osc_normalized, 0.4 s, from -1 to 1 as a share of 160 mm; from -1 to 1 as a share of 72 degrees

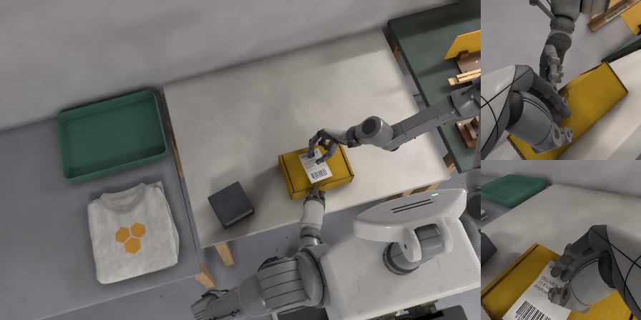R 486 -8 100, -34 55 -76, 91 38 -13, 16, tips 16 35 134, 26 66 135, 7 70 136, -11 43 71. L 364 24 49, 61 -25 -76, -70 29 -66, 13, tips 16 -35 134, 26 -65 135, 7 -64 134, -11 -44 71. Base. Camera -37 299 1561, 37 -4 -93, -26 -96 -6

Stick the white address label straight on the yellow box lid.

[-0.192, -0.005, 0.000, -0.006, 0.004, 0.005, 0.64, 0.000, 0.000, 0.000, 0.000, 0.000, 0.000, 0.001, -0.016, -0.003, 0.000, 0.000, 0.000, 0.002, -0.003, -0.002, 0.000, -0.002, -0.002, 0.74, 0.000, 0.000, 0.000, 0.000, 0.000, 0.000, 0.000, -0.007, 0.001, 0.000, 0.000, 0.000, 0.000, 0.000, 0.000]
